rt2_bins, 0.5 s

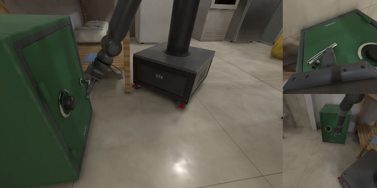R 709 -112 269, 45 -29 -85, 70 70 13, 0. Camera 980 365 605, -67 -47 -57, -59 81 3

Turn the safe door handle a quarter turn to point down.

0 114 112 107 128 128 128 255
